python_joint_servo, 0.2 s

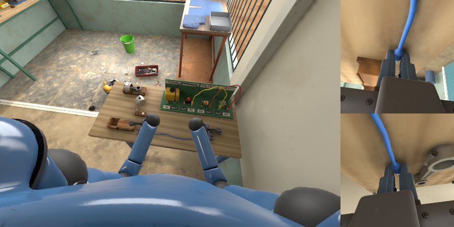R joints -22 1 97 -35 -105 -81, 429 -205 20, 7 -56 -82, 99 11 0, 12. L joints -12 -4 104 -30 -104 -83, 403 257 20, 0 50 -87, -100 -1 -1, 12. Torso joints 697. Base. Camera 98 10 808, 51 7 -85, 14 -99 0
right.servo_j([-0.388, 0.011, 1.693, -0.602, -1.831, -1.418])
right.gripper.move(0.012)
left.servo_j([-0.211, -0.074, 1.813, -0.526, -1.821, -1.456])
left.gripper.move(0.012)
torso.move(0.697)
base.move(0.000, 0.000, 0.000)

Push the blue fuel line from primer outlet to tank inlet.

right.servo_j([-0.370, 0.000, 1.782, -0.566, -1.877, -1.462])
right.gripper.move(0.000)
left.servo_j([-0.189, -0.079, 1.890, -0.490, -1.871, -1.500])
left.gripper.move(0.000)
